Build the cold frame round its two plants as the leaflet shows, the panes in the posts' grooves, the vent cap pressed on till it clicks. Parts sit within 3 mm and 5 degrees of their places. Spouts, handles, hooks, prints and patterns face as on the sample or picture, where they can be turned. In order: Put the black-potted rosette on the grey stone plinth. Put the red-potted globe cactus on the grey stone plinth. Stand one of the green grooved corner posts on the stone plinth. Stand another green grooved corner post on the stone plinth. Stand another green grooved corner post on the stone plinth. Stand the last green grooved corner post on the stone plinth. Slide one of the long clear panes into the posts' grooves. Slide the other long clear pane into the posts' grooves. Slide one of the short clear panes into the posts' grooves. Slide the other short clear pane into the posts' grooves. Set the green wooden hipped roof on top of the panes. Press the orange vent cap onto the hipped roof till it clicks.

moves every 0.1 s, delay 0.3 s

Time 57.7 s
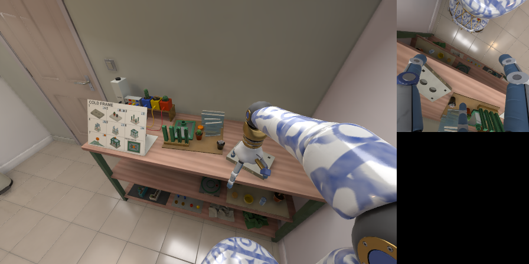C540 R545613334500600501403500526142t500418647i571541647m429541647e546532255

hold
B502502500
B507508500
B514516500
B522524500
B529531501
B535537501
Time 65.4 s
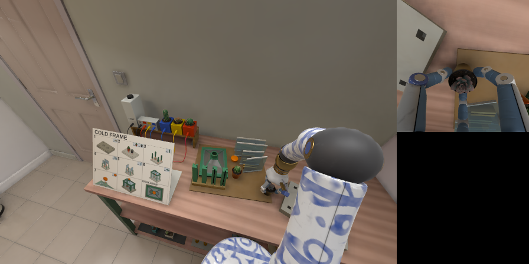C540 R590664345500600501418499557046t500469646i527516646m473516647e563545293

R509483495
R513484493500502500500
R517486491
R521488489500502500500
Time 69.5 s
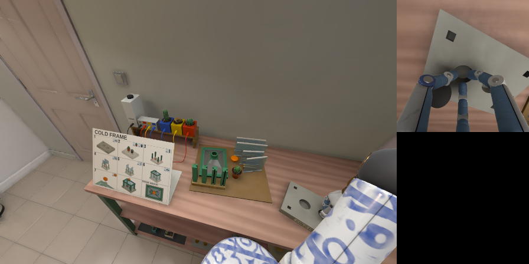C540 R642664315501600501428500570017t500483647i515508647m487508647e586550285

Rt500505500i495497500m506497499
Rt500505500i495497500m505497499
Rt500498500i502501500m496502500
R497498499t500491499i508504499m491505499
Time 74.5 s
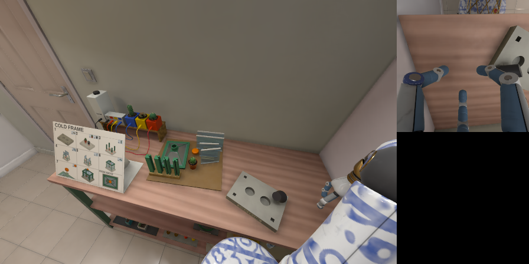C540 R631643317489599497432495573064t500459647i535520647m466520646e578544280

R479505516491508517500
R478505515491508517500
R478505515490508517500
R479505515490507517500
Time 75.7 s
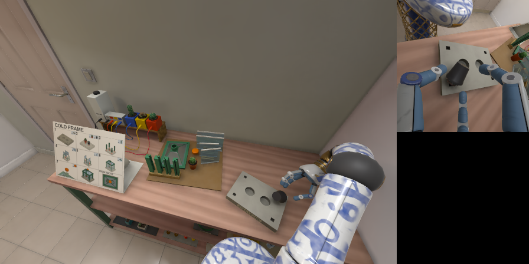C540 R602649336425561475465495594069t500457647i537521647m463521646e596574304

hold
R500500500500500500500
hold
Rt500487500i491495500m509495500
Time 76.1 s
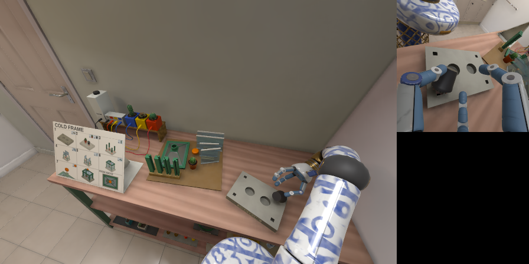C540 R596650340418551473469499595069t500457647i537521647m463521646e597580307

Rt500480500i491495502m509495502
Rt500481500i490494502m509495502
Rt500486500i490494501m510494501
Rt500490500i488493499m512493499
Ri489494498m511494498
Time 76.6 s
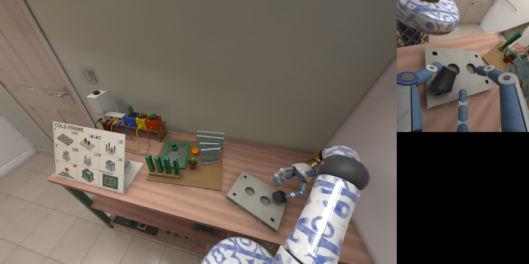C540 R596650340418551473469499595069t500443647i531518648m470518647e597580307

hold
hold
hold
hold
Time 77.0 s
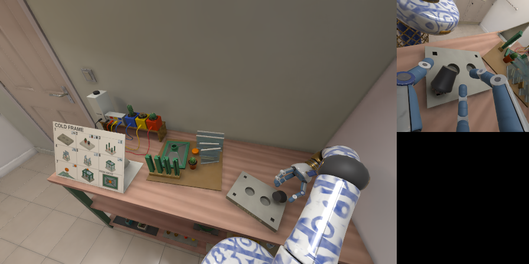C540 R596650340418551473469499595058t500431647i518510647m482511647e597580307

R500508499500499500500t500497500
R501516499501499501500
R500522499501499501500
R500522499t500499500
R500518499
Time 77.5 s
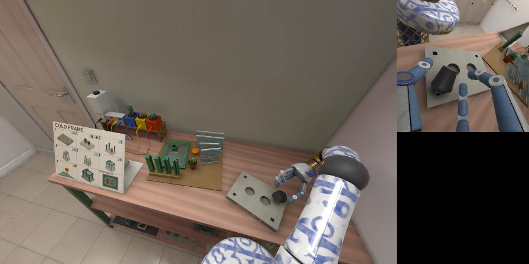C540 R596652340418551473468499595057t500429647i516510647m483510646e597582308

R501513499
R501507499
hold
R500500500
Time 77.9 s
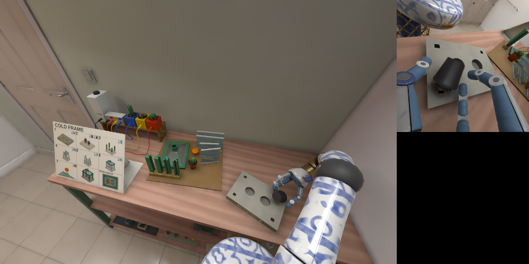C540 R596660340418550473467498594058t500427647i516510647m483510646e599587309

hold
Rt500507501i498498500m502498500
Rt500510502
Rt500510502i498498500m502498500
Rt500510501i497499500m503499500
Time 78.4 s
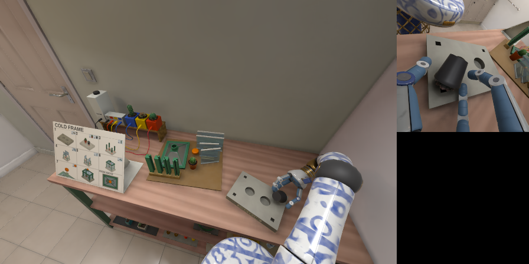C540 R596661340418550473467498595057t500428647i516509647m483510646e599587309

Rt500510501i497499500m503499500
Rt500510500i497499500m503499500
Rt500510500m502498500
Rt500511500i497498500m502497500
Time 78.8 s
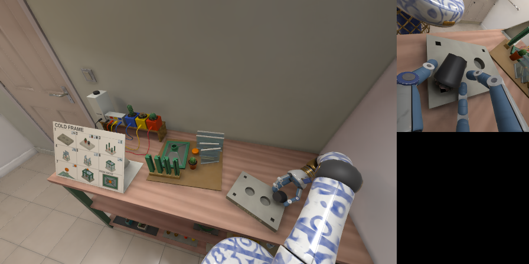C540 R596661340418550473467498595044t500441649i513508647m486508647e599587309

Rt500511500m501496500
Rt500511499
Rt500511499i498498500
Rt500511499i498497500
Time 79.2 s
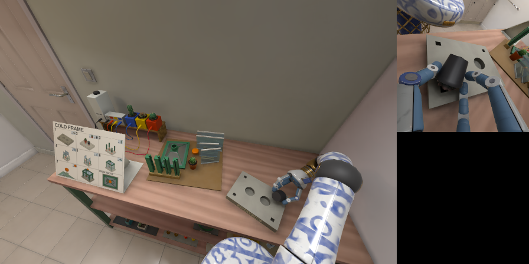C540 R596661340418550473467498595039t500448649i511507647m486511648e599587309

Rt500511499i499495500
R500499500
R500493500
R500487500499500500500
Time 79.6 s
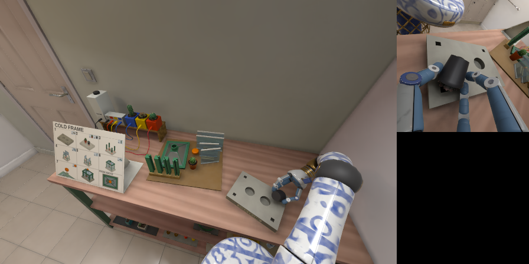C540 R596661340418550473467498595039t500449649i511508648m485512649e599587309

R500487500494503498500
R500490500488507496500
R500493499485509494500e492495504
R499495499484510494500e491496505
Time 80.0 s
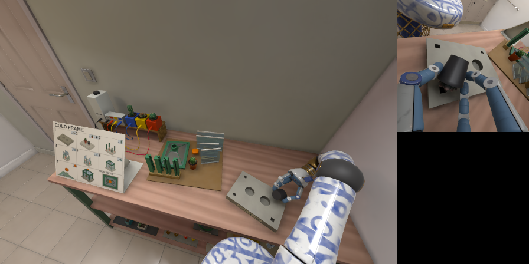C540 R597658340418550472469501595039t500450649i511508649m485512649e598585309

R499496499484510494500
R499496498484510494500
R499496498484510494500
R498497498484510494500
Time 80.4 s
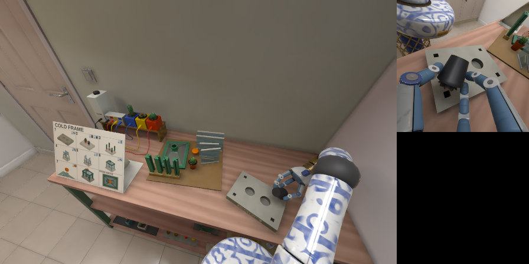C540 R596655339418551473483525595039t500450649i511508649m485512649e595583310

R497498497484510494500
R497498497485510494500
R497498497485510494500
R497498497484510495500
